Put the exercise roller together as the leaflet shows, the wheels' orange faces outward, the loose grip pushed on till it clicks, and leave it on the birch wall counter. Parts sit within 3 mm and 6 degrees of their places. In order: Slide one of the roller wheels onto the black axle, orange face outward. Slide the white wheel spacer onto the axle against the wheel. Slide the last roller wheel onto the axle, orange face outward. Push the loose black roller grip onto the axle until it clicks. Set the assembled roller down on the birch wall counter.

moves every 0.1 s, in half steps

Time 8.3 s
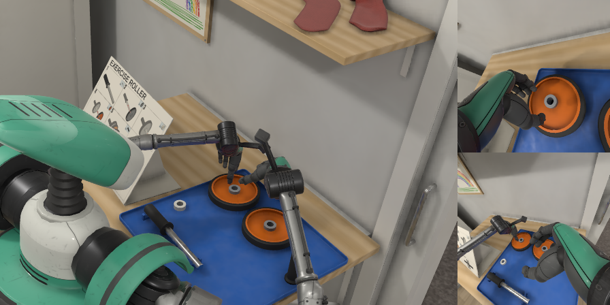C535 R535704522446567551570502572050t515514624i524579625m506579625r490540566l479539560e555710404 L529765602499600499482499402050t515486624i521421625m504421625r488420622l472418609e441718556

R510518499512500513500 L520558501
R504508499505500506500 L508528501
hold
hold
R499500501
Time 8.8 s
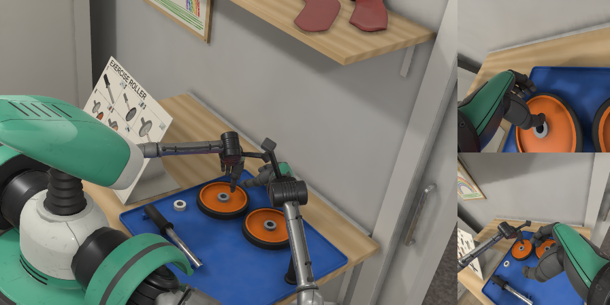C535 R536707523442561555570502572050t515514624i524579625m506579625r490540566l479539560e553711400 L532772602500600500483500401050t515486624i521421625m504421625r488420622l472418609e445720552

hold
hold
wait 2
L497490497
L493480493
L486470481e476492521
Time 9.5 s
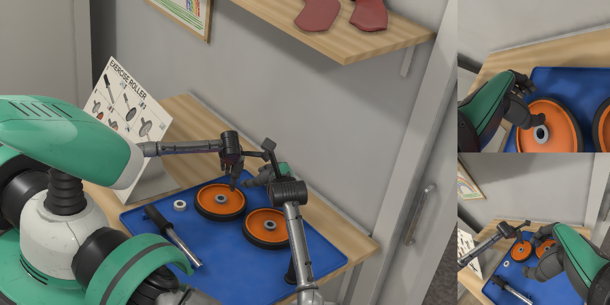C535 R536707523442561555570502572050t515514624i524579625m506579625r490540566l479539560e554711400 L532771601500600500483500401050t515486624i521421625m504421625r488420622l472418609e444720553

L476470467500498500500
L469484458
L465504454
L469526458
L476536467
